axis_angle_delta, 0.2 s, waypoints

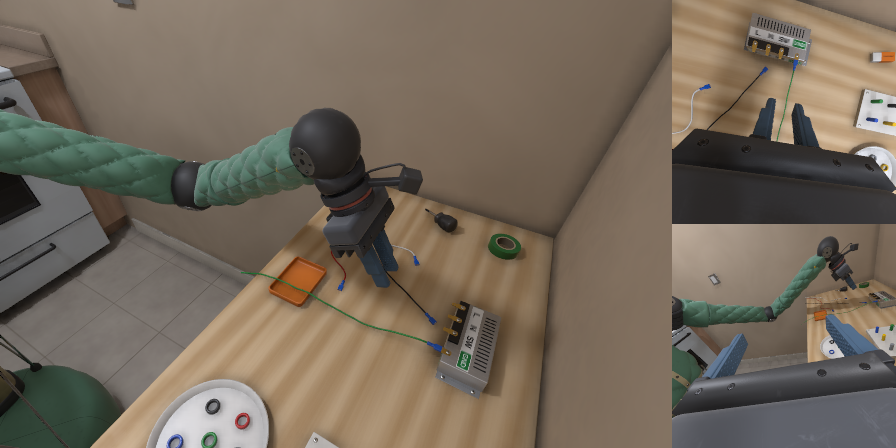R 655 -5 286, -18 98 -7, 98 17 -10, 110. L 885 519 138, 48 3 -88, 2 -100 -3, 24. Camera 978 183 519, -36 67 -65, 87 48 2

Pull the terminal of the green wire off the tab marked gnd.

right position: -0.1 0.1 0.1; rotation: 0.41 -0.85 -0.34 0.1
left position: 3.6 -1.1 -3.0; rotation: -0.43 0.88 -0.18 3.0
